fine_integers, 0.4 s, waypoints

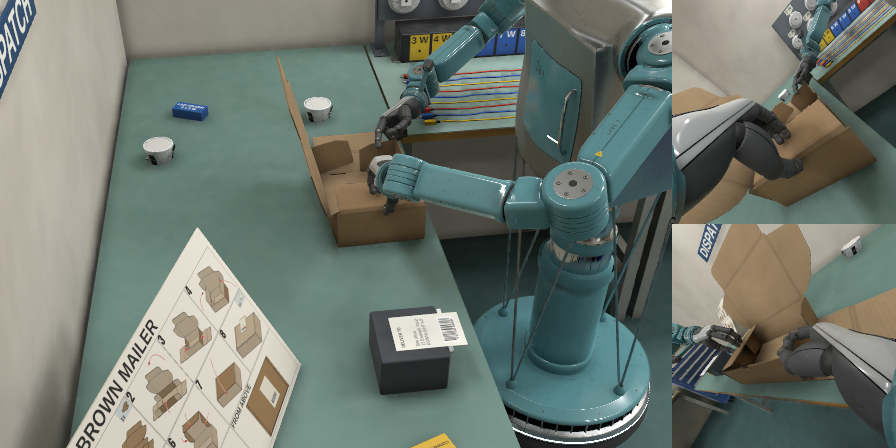R 362 -185 835, 1 98 -18, 98 -4 -19, 0, tips 33 78 94, 28 111 121, 6 40 64. L 491 39 856, 1 -33 -95, 0 95 -33, 37, tips 16 -19 124, 21 -71 126, 4 -72 125. Base. Camera 915 1273 1753, -21 -78 -59, -96 27 -1
36208,-18519,83489,-14433,-11740,-9919,0,3262,7791,9409,2848,11110,12113,557,3992,6378,49145,3856,85611,40,30896,-5181,3704,1557,-1948,12425,2100,-7135,12550,411,-7170,12524,0,0,0

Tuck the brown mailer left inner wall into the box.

36458,-18597,83283,-14439,-11683,-9882,0,3341,7815,9501,2006,10983,12123,554,3994,6369,49446,3552,85362,-4,30902,-5124,4555,1500,-1979,12432,2132,-7561,12588,312,-8366,12837,35,-31,-7
